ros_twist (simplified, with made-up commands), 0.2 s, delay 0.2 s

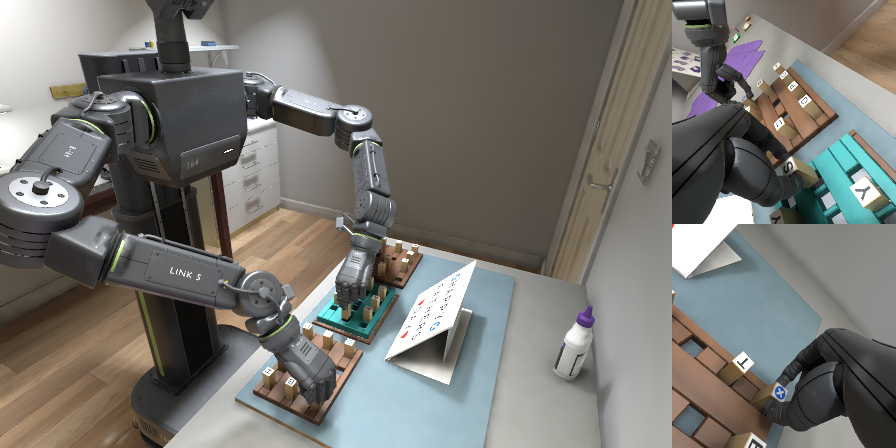R 562 -277 53, -1 0 -100, 100 3 -1, 6, tips 12 26 104, 13 53 105, 5 36 62, -9 34 55, -18 33 50. L 517 -67 76, 0 0 -100, 0 100 0, 4, tips 13 -27 104, 13 -50 105, 6 -37 53, -9 -35 47, -18 -35 43. Base. Camera 791 -657 588, -41 79 -45, 89 46 1

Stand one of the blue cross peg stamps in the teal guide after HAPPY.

right_twist: {linear: {x: 0.000, y: 0.000, z: 0.000}, angular: {x: 0.00, y: 0.00, z: 0.00}}
right_gripper: {position: 0.000}
right_thumb: {thumb_x: 0.003, thumb_y: 0.032, thumb_z: -0.010}
right_index: {index_x: 0.003, index_y: -0.030, index_z: -0.008}
right_middle: {middle_x: 0.000, middle_y: 0.000, middle_z: -0.014}
right_ring: {ring_x: -0.003, ring_y: 0.000, ring_z: -0.006}
right_little: {little_x: 0.000, little_y: 0.003, little_z: -0.005}
left_twist: {linear: {x: 0.000, y: 0.002, z: -0.014}, angular: {x: 0.00, y: 0.00, z: 0.00}}
left_gripper: {position: 0.000}
left_thumb: {thumb_x: 0.000, thumb_y: 0.000, thumb_z: 0.000}
left_index: {index_x: 0.000, index_y: 0.000, index_z: 0.000}
left_middle: {middle_x: 0.000, middle_y: 0.000, middle_z: 0.000}
left_ring: {ring_x: 0.000, ring_y: 0.000, ring_z: 0.000}
left_little: {little_x: 0.000, little_y: 0.000, little_z: 0.000}
cmd_vel: {linear: {x: 0.000, y: 0.000}, angular: {z: 0.00}}
